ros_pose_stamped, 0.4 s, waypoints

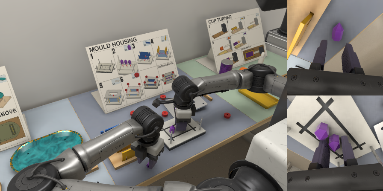R 462 -18 42, 1 1 -100, 87 -50 0, 27. L 373 188 49, 0 0 -100, -89 -46 0, 33. Base. Camera -74 454 693, 70 -40 -59, -50 -86 -1
right_pose: {position: {x: 0.4617, y: -0.0181, z: 0.0416}, orientation: {x: -0.866, y: -0.499, z: -0.004, w: 0.001}}
right_gripper: {position: 0.0268}
left_pose: {position: {x: 0.3729, y: 0.1875, z: 0.0489}, orientation: {x: 0.854, y: -0.520, z: 0.000, w: 0.001}}
left_gripper: {position: 0.0328}
base: {forward: 0.0000, left: 0.0000, turn_left: 0.000}

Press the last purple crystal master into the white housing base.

right_pose: {position: {x: 0.4616, y: -0.0182, z: 0.0415}, orientation: {x: -0.866, y: -0.499, z: -0.004, w: 0.001}}
left_pose: {position: {x: 0.3698, y: 0.1875, z: 0.0129}, orientation: {x: 0.867, y: -0.498, z: -0.001, w: -0.003}}
base: {forward: 0.0000, left: 0.0001, turn_left: 0.000}
